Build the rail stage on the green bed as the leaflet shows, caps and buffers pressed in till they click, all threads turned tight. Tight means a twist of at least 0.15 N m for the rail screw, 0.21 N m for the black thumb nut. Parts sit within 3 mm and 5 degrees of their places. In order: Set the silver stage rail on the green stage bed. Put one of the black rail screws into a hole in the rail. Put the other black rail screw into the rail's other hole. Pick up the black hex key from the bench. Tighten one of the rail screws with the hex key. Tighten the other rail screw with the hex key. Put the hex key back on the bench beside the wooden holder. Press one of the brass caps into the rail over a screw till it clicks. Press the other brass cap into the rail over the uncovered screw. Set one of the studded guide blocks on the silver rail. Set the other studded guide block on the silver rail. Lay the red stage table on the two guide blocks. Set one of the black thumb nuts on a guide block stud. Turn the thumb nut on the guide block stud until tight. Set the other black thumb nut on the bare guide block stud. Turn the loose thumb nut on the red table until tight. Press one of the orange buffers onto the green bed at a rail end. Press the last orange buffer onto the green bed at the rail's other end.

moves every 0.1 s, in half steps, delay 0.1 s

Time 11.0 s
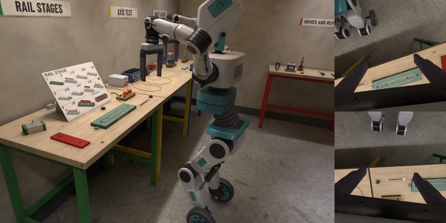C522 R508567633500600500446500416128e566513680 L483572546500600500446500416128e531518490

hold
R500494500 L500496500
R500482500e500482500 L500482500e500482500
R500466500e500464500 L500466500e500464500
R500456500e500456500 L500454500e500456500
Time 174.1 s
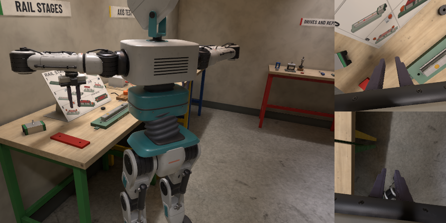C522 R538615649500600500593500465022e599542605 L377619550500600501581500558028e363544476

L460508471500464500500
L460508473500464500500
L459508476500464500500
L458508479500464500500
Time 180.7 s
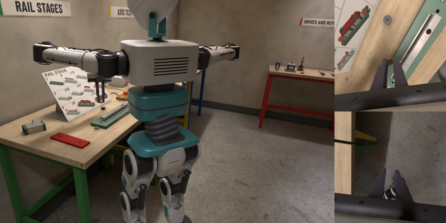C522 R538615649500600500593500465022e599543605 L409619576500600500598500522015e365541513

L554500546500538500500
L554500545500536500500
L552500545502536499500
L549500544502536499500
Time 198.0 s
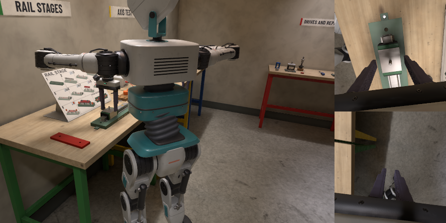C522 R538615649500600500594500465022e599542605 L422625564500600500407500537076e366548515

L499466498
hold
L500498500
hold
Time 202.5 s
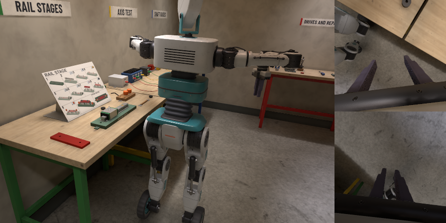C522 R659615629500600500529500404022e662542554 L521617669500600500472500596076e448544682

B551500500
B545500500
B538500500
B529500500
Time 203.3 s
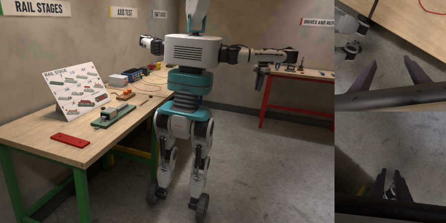C522 R672615660500600500529500404022e675542585 L534618699500600500472500596076e460544713

B499500529
R499500503 L498500501 B500500544
B500500556
R499500503 L498500501 B500500564
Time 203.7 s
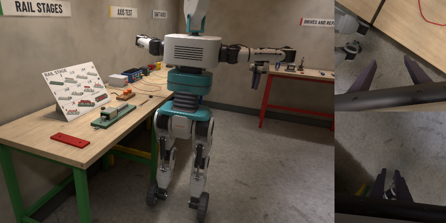C522 R667615670500600500537500407022e676542596 L526617698500600500464500593076e451544706

L497500499 B500500568
B501500569
B501500566
B500500560
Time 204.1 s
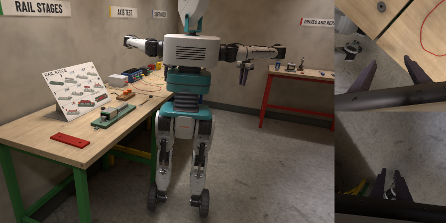C522 R650615696500600500555500417022e675542625 L506617694500600500446500584076e432544686

B500500550
B500500538
L503500501 B500500524
R502500499
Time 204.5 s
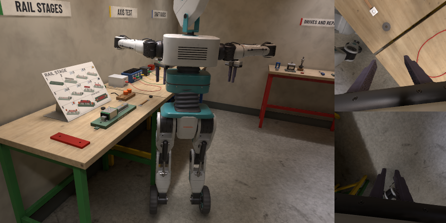C522 R635615712500600500568500427022e670542647 L493617688500600500433500574076e421544668

R503500497
hold
R500500500
hold
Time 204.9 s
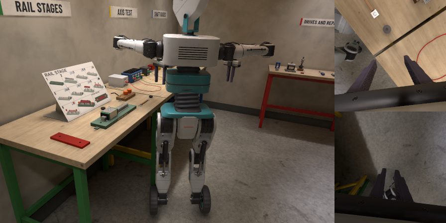C522 R633615714500600500569500428022e670542648 L492617687500600500432500573076e420544667

hold
L494500500500500500506
L463500505
L429502511
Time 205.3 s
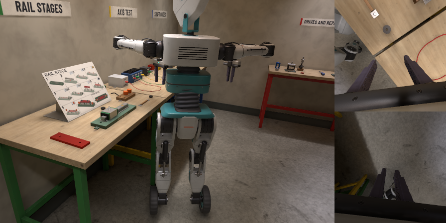C522 R633615714500600500569500428022e670542648 L491617687500600500432500573076e420544666

L405502512
L395502514
L391502515
L391502515501498502500
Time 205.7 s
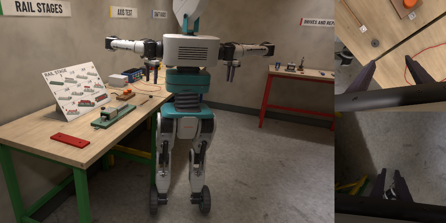C522 R633615714500600500569500428022e670542648 L475618690500600500432500573082e408544651

L391502515
L393502515
L393500515
L391500515
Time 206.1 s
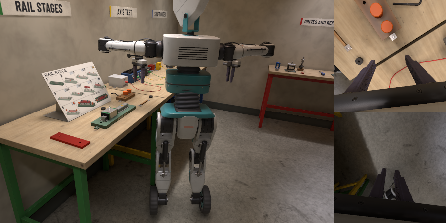C522 R633615714500600500569500428022e670542648 L448618694500600500431500573082e402545635

L391502515
L393502515500498500500
L393502515
Re499500498 L393502515e499492492
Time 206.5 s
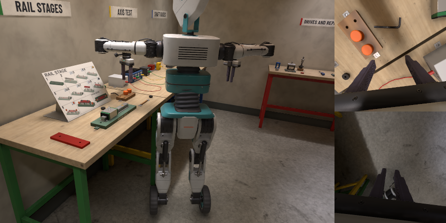C522 R633615714500600500569500428022e670542648 L427618697501600500431501573082e400545626

L391502515
L392500517
L394502517
L394502517502498504500
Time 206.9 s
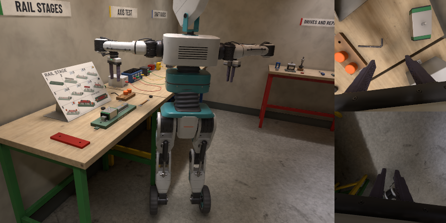C522 R633615714500600500569500428022e670542648 L400619700501600500431501572082e400544626

L392504517
L396504516
L415512514
L439520510
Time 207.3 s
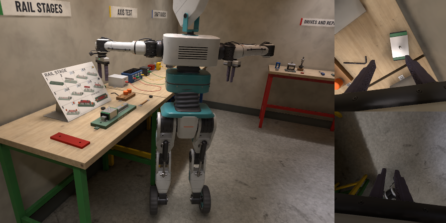C522 R633615714500600500569500428022e670542648 L376619704501600500430501571082e401545633

L468522507
L491520504e501498513
L502512504e501496502
hold
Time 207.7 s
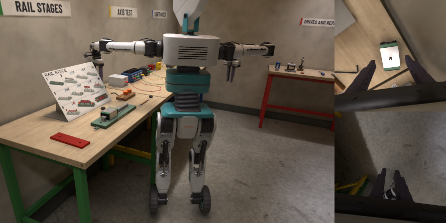C522 R633615714500600500569500428022e670542648 L368624705500600500430500572082e403546639

hold
hold
L500520500
L500538500
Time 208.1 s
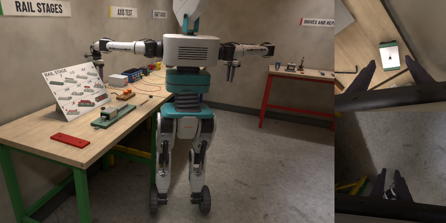C522 R633615714500600500569500428022e670542648 L368624705500600500430500572082e403546639

L500548500
L500548500
L500546500
L501542502
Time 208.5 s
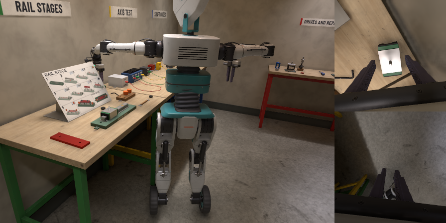C522 R633615714500600500569500428022e670542648 L368634705500600500430500572082e404550641

L500524500
L500506500
L500500500
hold
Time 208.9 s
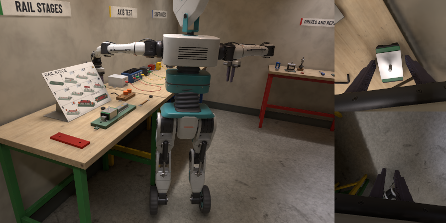C522 R633615714500600500569500428022e670542648 L368640705500600500430500571082e405552642

L501500502500500500460
L500500500500500500460
L500500500500500500460
hold
L500500500500500500460
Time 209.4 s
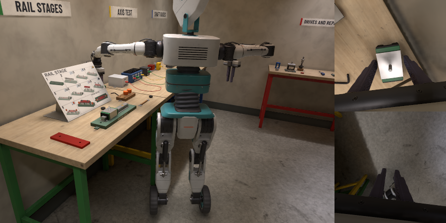C522 R633615714500600500569500428022e670542648 L368640705500600500430500571063e405552642

L500500500500500500460
L500496500500500500490
L500474500500500500490
L504450500500500500490
L528438499
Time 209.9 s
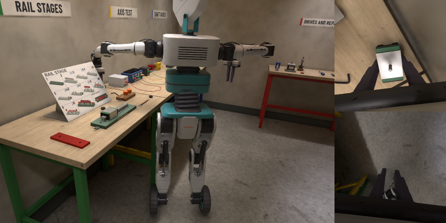C522 R633615714500600500569500428022e670542648 L368638705500600500430500572058e404551642

L555438496
L580452494
L597466494
L606474494e492486471
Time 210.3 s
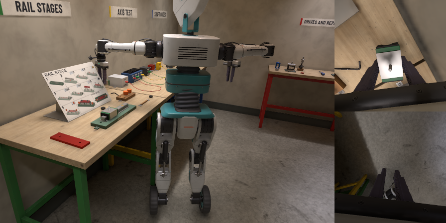C522 R633615714500600500569500428022e670542648 L379627704499600500430499571058e401547633

L608476493
L607476492
L605476492
L606476494
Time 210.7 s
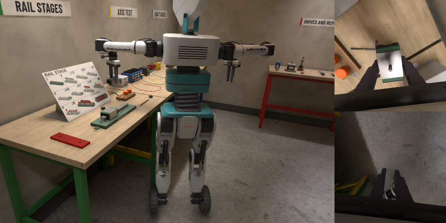C522 R633615714500600500569500428022e670542648 L402623702499600500430499572058e400545628

L608478493
L608476493
Re499500498 L605476492e506492530
L605478492499500498500e507490536
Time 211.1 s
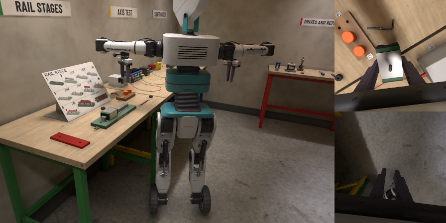C522 R633615714500600500569500428022e670542648 L426619701499600500430499571058e400545630

L605478492e512494545
L605478492e519494551
L606476494e522490558
L605480492e526490563
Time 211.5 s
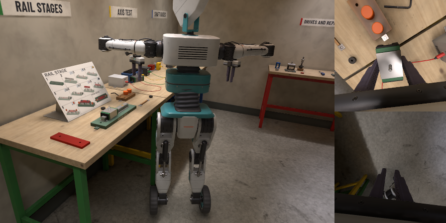C522 R633615714500600500569500428022e670542648 L449615699499600500430500571058e403543640

L601484492e532492565
L578502493e525502550
L549520497e518508532
L521526498e508510514
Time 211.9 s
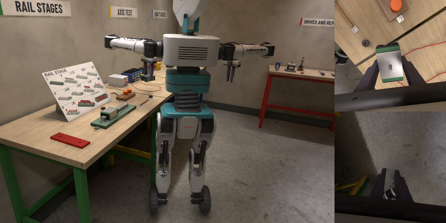C522 R633615714500600500569500428022e670542648 L470613697499600500430499571058e410542653

L504518500e502508504
L500506500e500502500
Le500498500
hold
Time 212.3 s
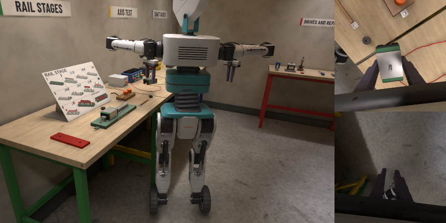C522 R633615714500600500569500428022e670542648 L472618697500600500430500571058e411544655

hold
hold
B500500505
B500500513
B500500523
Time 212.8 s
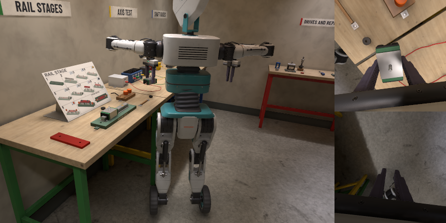C522 R632615715500600500570500428022e669542649 L472618697500600500429500571058e410544654

B500500532
R498500501 L499496498 B500500540
B500500548
L499494498 B500500556
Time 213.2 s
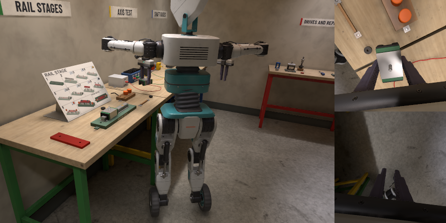C522 R620615724500600500577500436022e665542661 L462618689500600500422500563058e406544642

L499494498 B500500562
B500500567
R498498501 B500500572
B500500576
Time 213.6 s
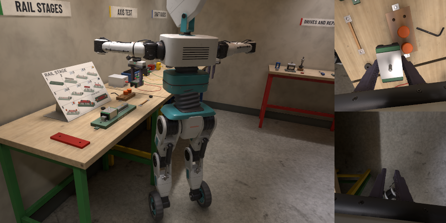C522 R595615738500600500588500453022e652542684 L447618672500600500411500546058e402544617

B500500578
L499494498 B500500579
B500500579
B500500578
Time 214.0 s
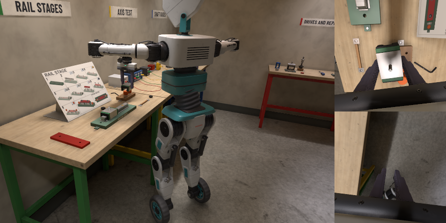C522 R560615748500600500597500475022e629542710 L433618648500600500403500523058e403544584

B500500576
B500500573
R502500499 B500500568
B500500563
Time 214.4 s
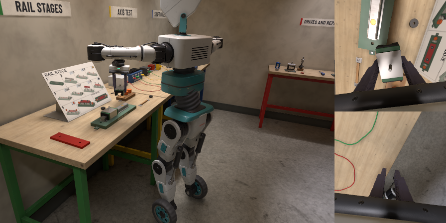C522 R527615750500600500600500498022e602542728 L426618623500600500400500500058e412544552

B500500557
L501496502 B500500550
R503500501 B500500542
L501494502 B500500534
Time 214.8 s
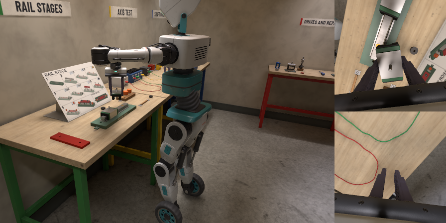C522 R503615746501600500599499515022e579542738 L425618604500600500401500483058e423544531

B500500525
L501494502 B500500516
R504500500 L502494504
hold
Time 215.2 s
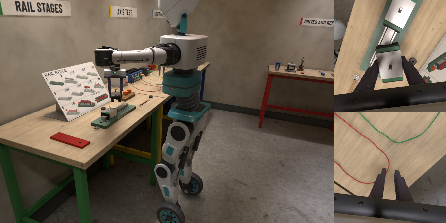C522 R493615743500600500598500522022e568542741 L425618597500600500403500477058e430544522

hold
hold
R500500500
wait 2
L511488515
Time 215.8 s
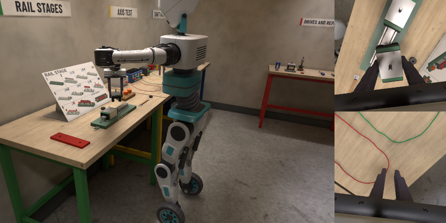C522 R494615743500600500598500522022e569542741 L425618597500600500403500477058e429544522

L521482528500504500500
L526486535500518500500
L528492536500530500500
L531496541500536500500
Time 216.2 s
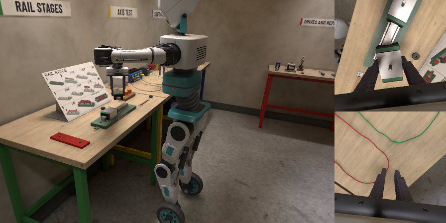C522 R494615743500600500598500522022e569542741 L428617602500600500402500483058e427544527

L534498544500536500500
L535500548502534499500
L536500550502534499500
L532502545500536500500e488496553
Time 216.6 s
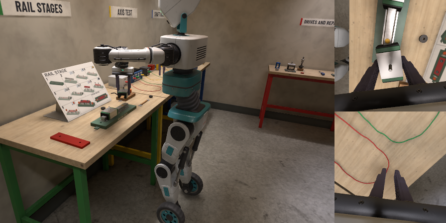C522 R494615743500600500598500522022e569542741 L436617612500600500400500510058e424544538

L530506540500534500500e491496551
L527512538501524502500
L526522535500516500500
L516538523
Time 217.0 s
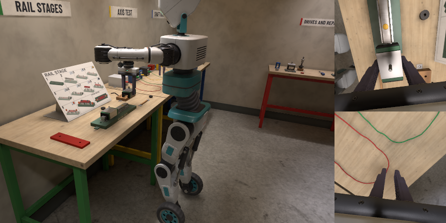C522 R494615743500600500598500522022e569542741 L443620621500600500406500533058e422545550

L506550508502502499500
L502540499
L502522499
L500506500
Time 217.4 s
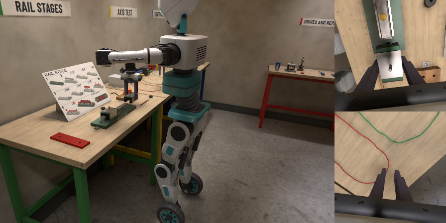C522 R494615743500600500598500522022e569542741 L445630624500600500407500537058e422551553

hold
L500494500
hold
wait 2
L498500490
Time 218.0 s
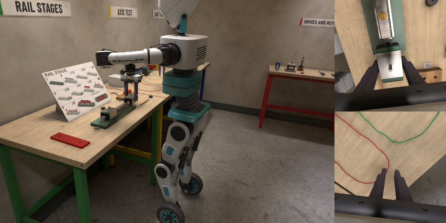C522 R494615743500600500598500522022e569542741 L445631624500600500407500537058e422552553

L494504481
L492504475
L492498477
L492496475
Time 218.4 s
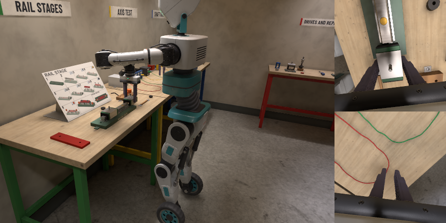C522 R494615743500600500598500522022e569542741 L444633621500600500407500537058e422552550

L491494473
L486494462
L482494453e509486450
L481494449
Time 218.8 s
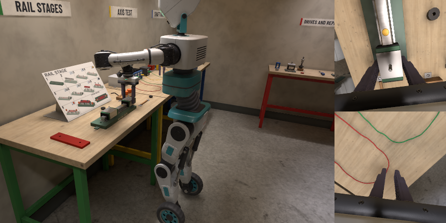C522 R494615743500600500598500522022e569542741 L441633614500600500407500537058e423552542

L480496448498500501500
L480496448
L481494449
L482494451
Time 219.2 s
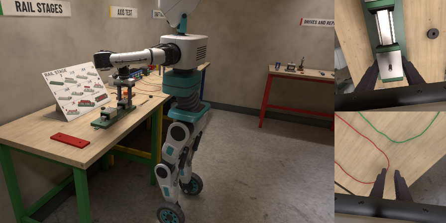C522 R494615743500600500598500522022e569542741 L437633603500600500407500537058e426550530

L485494454
L490496472
hold
hold
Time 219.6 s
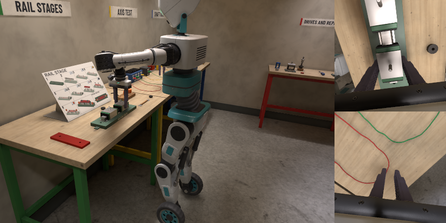C522 R494615743500600500598500522022e569542741 L433633594500600500407500537058e431549520

hold
L500498500500500500518
hold
hold
